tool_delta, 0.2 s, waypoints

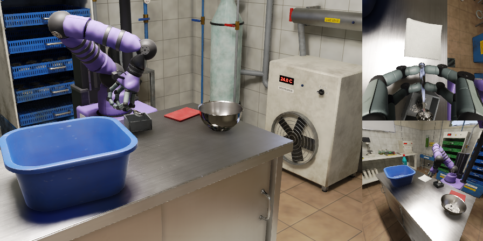R -251 505 1498, -49 87 -7, -63 -30 71, 6, tips 18 -12 130, 18 11 130, -18 10 131, -18 -10 131. Camera 619, 0 35 94, 100 1 0

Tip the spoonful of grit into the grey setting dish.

R497505482488519507494t500507496i500489494m500487492r500513492
